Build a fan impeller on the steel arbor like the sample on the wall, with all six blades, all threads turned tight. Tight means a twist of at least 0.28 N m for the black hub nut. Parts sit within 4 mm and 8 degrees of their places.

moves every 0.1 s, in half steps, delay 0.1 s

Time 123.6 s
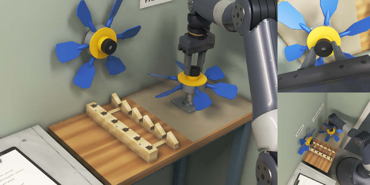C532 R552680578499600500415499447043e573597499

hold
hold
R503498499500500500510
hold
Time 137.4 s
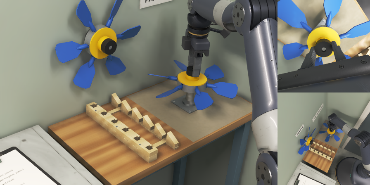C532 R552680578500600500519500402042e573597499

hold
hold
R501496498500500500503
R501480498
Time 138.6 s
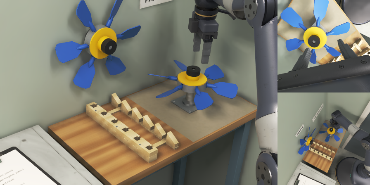C532 R555659566500600500519500402073e577586485

R513480455
R507490479
hold
hold
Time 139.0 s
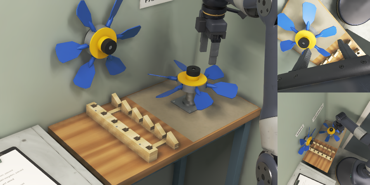C532 R558654556500600500519500402073e579580475

hold
hold
hold
hold
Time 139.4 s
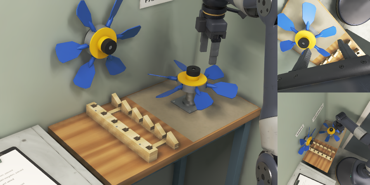C532 R558654556500600500519500402073e579580475

hold
hold
hold
hold
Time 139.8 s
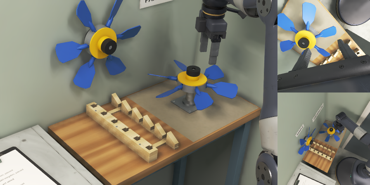C532 R558655556500600500519500402073e579580475

done
